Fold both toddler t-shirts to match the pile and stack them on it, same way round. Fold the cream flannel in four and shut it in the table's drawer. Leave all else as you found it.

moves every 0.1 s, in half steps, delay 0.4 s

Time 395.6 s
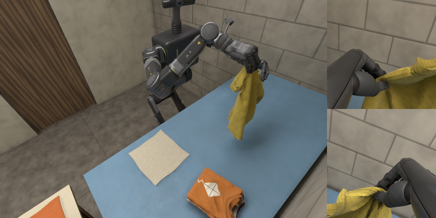C543 R582601411552585491556458429000t514536626i520550625m504550625r487547622l472549609e483621419 L614638443500557418412539527000t515461625i523449626m505450625r487453622l472451609e631656548

R482514487496502504500 L508454494523514483500
R484514487496502504500 L506456490521514483500
R484516489496504504500 L504458490521514483500
R486516490496504504500 L504460490519514483500
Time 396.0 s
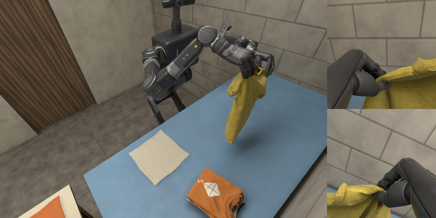C543 R578605406549586487556458428000t514536626i520550625m504550625r487547622l472549609e479623418 L617631442501570429421544542000t515461625i523449626m505450625r487453622l472451609e634645547

R488514492496502504500 L502460492520512485500
R490512492496502504500 L502462492518510485500
R492512494498502504500 L500464492516510488500
R492512496498502504500 L500470490516510488500
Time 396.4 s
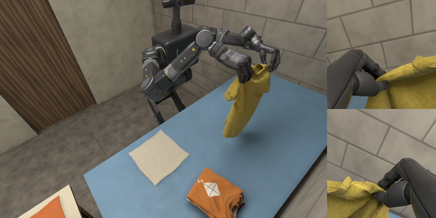C543 R575609403546587484555458428000t514536626i520550625m504550625r487547622l472549609e476624418 L618622440503581441432545557000t515461625i523449626m505450625r487453622l472451609e635635543

R494510496 L500472492514508490500e494462484
R496508498498502502500 L500476492512508490500
R496508500498502502500 L498478496508506492500
L498486498506504496500
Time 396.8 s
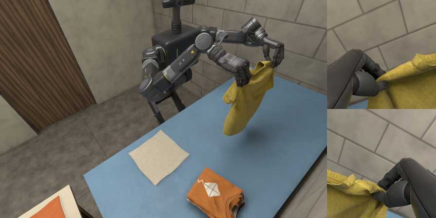C543 R573611402543588482556458428000t514536626i520550625m504550625r487547622l472549609e475625418 L618617438506586449439544566000t515461625i523449626m505450625r487453622l472451609e633628539

hold
hold
hold
hold
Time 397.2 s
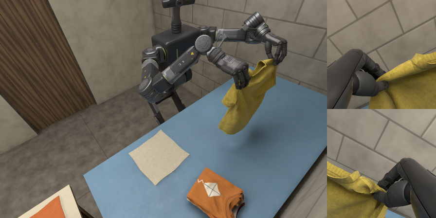C543 R572613401542589481556458428000t514536626i520550625m504550625r487547622l472549609e474626418 L618613437509589455444542571000t515461625i523449626m505450625r487453622l472451609e632623536

hold
R500496504
hold
hold
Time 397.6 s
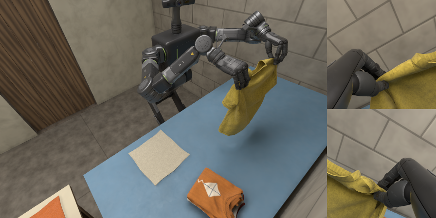C543 R572613401542589480555458428000t514536626i520550625m504550625r487547622l472549609e474626418 L619613437509589455444542572000t515461625i523449626m505450625r487453622l472451609e632622536

hold
hold
hold
hold
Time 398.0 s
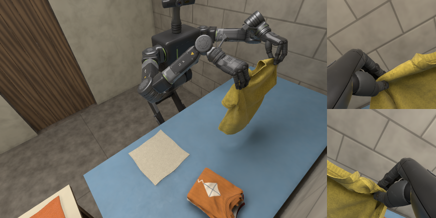C543 R573613401542589480555458428000t514536626i520550625m504550625r487547622l472549609e474626418 L619613437509589455444542572000t515461625i523449626m505450625r487453622l472451609e632622536

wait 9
R506498498498500500500 L506498500
R514498494 L514498494498500498500
R522498489496500498500 L524498489496500498500
R526498487 L528500487496500498500
R527500483496500496500 L530500487496500498500
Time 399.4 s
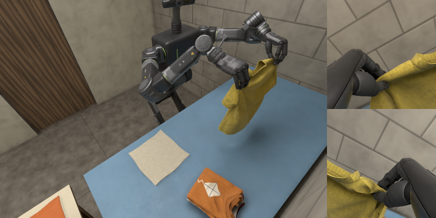C543 R573613401542589480555458428000t514536626i520550625m504550625r487547622l472549609e474626418 L619613437509589455444542572000t515461625i523449626m505450625r487453622l472451609e632622536

R529500483496500496500 L532500487496500496500
R531502481496500496500 L534500485496500496500
R533500479496500496500e524498503 L535500481496500496500
R535502477494500496500e522498503 L535502479496500496500
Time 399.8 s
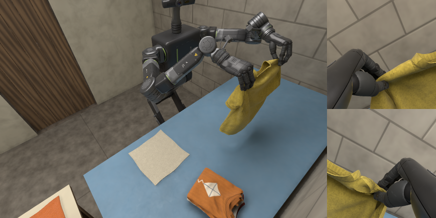C543 R578613398543588478555456429000t514536626i520550625m504550625r487547622l472549609e478626418 L624613434510588453445544571000t515461625i523449626m505450625r487453622l472451609e632624536

R535500475494500496500 L537502477494500496500
R535504473494500496500 L535504475494500496500
R533504471494500496500 L535504473494500496500
R533506469494500496500 L533506471496500496500
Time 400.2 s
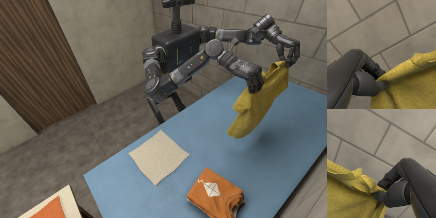C543 R585614393545586476554452431000t514536626i520550625m504550625r487547622l472549609e482626419 L631614430512586451446547570000t515461625i523449626m505450625r487453622l472451609e632625536

R531504469494500494500 L533504469494498494500
R529506467494500494500 L531506467494498494500e491500482
R527506465494500494500 L529508467494500494500
R527510465494500494500 L527508467494500494500
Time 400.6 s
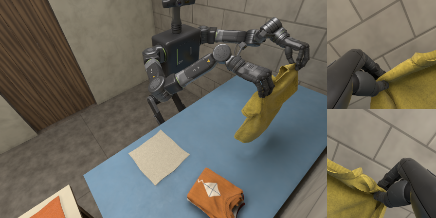C543 R592615387547584473553449433000t514536626i520550625m504550625r487547622l472549609e487627420 L639615424514584448447551568000t515461625i523449626m505450625r487453622l472451609e631626533

R527514467494500494500 L525512467494500496500
R527516467494500496500 L525516467492500496500
R525516469494500496500 L527518469492500494500
R523516469494500494500 L525518469494500494500
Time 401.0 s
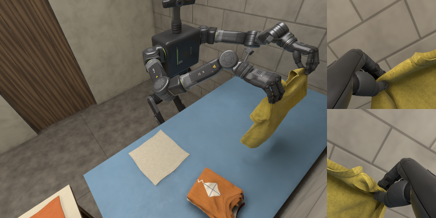C543 R598617380550581470551444435000t514536626i520550625m504550625r487547622l472549609e492628421 L645617416517582445449555566000t515461625i523449626m505450625r487453622l472451609e629627530

R521518473494500494500 L523518471496500496500
R519518473494500496500 L519516473494500496500
R519518477494500496500 L517516477494500496500
R517516479496500496500 L515516480496500496500
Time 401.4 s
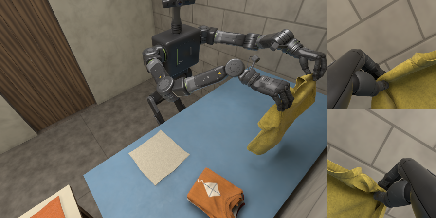C543 R605621372553578467550440437000t514536626i520550625m504550625r487547622l472549609e496630422 L651621408520579441451560563000t515461625i523449626m505450625r487453622l472451609e627629526

R515514482496500496500 L515516482496500496500
R511510484 L513512484
R508510488496502498500 L510510488496500498500
R504504494498500498500
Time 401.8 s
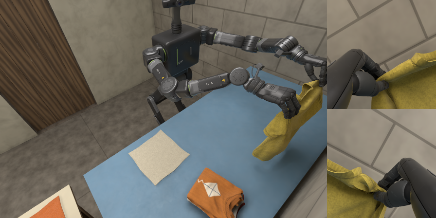C543 R608625367554576465549437439000t514536626i520550625m504550625r487547622l472549609e500632424 L655625404521576439452562562000t515461625i523449626m505450625r487453622l472451609e625631522

L500500500
R498496502 L498496502
hold
hold
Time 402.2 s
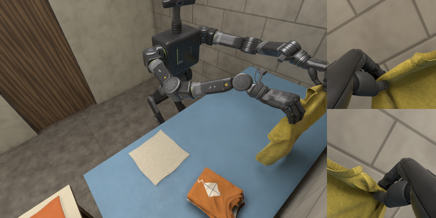C543 R611627364555575463548436440000t514536626i520550625m504550625r487547622l472549609e503632425 L657627401522575438453564560000t515461625i523449626m505450625r487453622l472451609e623632520

hold
hold
hold
hold
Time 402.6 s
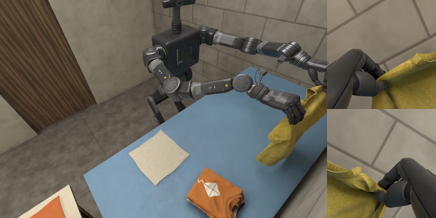C543 R611627364555575463548435440000t514536626i520550625m504550625r487547622l472549609e503632425 L657627401522575437453564560000t515461625i523449626m505450625r487453622l472451609e623632520

hold
hold
hold
hold
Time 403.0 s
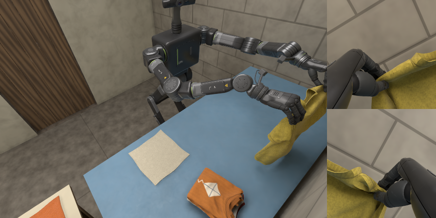C543 R611627364555575463548436440000t514536626i520550625m504550625r487547622l472549609e503632425 L657627400522575437453564560000t515461625i523449626m505450625r487453622l472451609e623632520

hold
hold
hold
R494504506 L494502508
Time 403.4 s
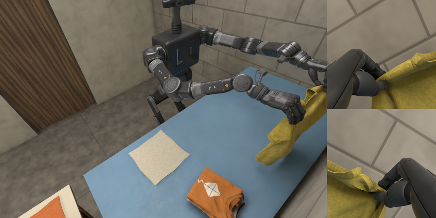C543 R611627364555575463548436440000t514536626i520550625m504550625r487547622l472549609e503632425 L657627400522575437453564560000t515461625i523449626m505450625r487453622l472451609e623632520

R490510510e488506494 L492508512
R486514514500502500500 L489514516
R485516516 L489516518e511514518
R483518517 L487518520e511516520
R483520519 L485520522e511520520
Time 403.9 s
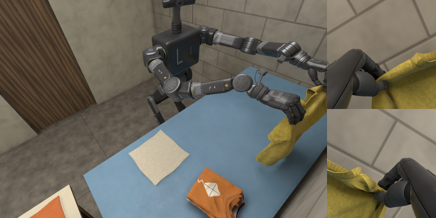C543 R610628365555575463548436440000t514536626i520550625m504550625r487547622l472549609e501633424 L657628401522575437453564560000t515461625i523449626m505450625r487453622l472451609e624633521

R481522523 L483522525500498500500e511522522
R479522525 L479522527
R475518527 L477518529
R475516529 L475516531
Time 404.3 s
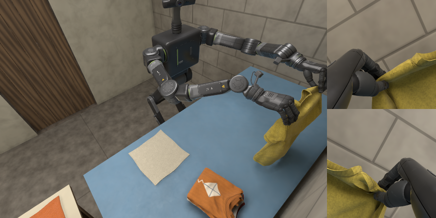C543 R607632368555575463547435440000t514536626i520550625m504550625r487547622l472549609e497637423 L654632405522575437453564560000t515461625i523449626m505450625r487453622l472451609e626636525

R473516533 L475514533
R473514535 L473514535
R471514537 L473514537
R471512539 L471512537
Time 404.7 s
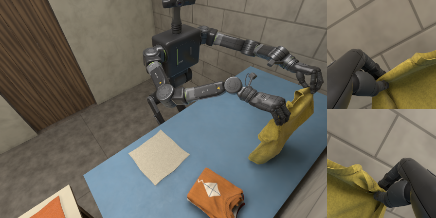C543 R603636373555575463547435440000t514536626i520550625m504550625r487547622l472549609e491642422 L650636410523575437452565560000t515461625i523449626m505450625r487453622l472451609e628641530

R471512537 L469512537
R471512537 L469512537
R471514537e470512499 L469514537
R471514537e470510499 L473514535
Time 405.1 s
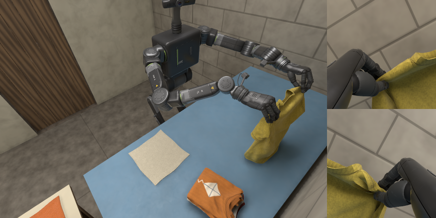C543 R598639379555575463547435440000t514536626i520550625m504550625r487547622l472549609e485647421 L646639416523575438452565560000t515461625i523449626m505450625r487453622l472451609e630646536

R473514533 L473514533
R473516533 L475516533e507508526
R475516531 L475514531
R475512531 L475514531
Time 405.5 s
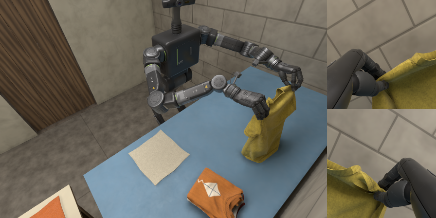C543 R593642386555575463547435440000t514536626i520550625m504550625r487547622l472549609e479650421 L640642423523575437452565560000t515461625i523449626m505450625r487453622l472451609e632649542

R477512529 L477512529
R479510527 L479512527
R481512525 L481510525
R483508523 L483510523
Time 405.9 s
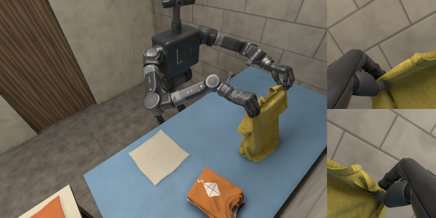C543 R588646392555575463547435440000t514536626i520550625m504550625r487547622l472549609e474653422 L635645429523575438452565560000t515461625i523449626m505450625r487453622l472451609e633651547

R487508520 L487508518
R489506516 L487506516
R492504510
hold
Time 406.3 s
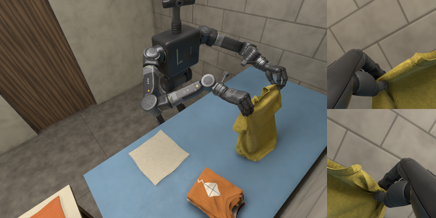C543 R584648397555575463547435440000t514536626i520550625m504550625r487547622l472549609e471655422 L631648434523575438452564560000t515461625i523449626m505450625r487453622l472451609e633654551

hold
hold
hold
hold
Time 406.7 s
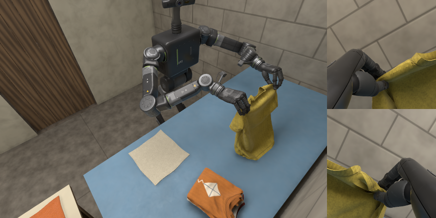C543 R582649399555575463547435440000t514536626i520550625m504550625r487547622l472549609e470656423 L630649437523575438452564560000t515461625i523449626m505450625r487453622l472451609e633655552

hold
hold
hold
hold
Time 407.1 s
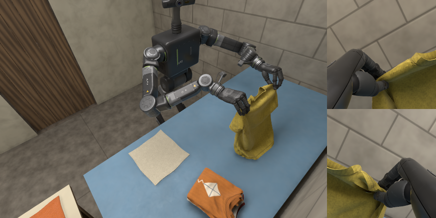C543 R582650399555575463547436440000t514536626i520550625m504550625r487547622l472549609e470656423 L630649436523575438452564560000t515461625i523449626m505450625r487453622l472451609e633655552

hold
hold
hold
hold
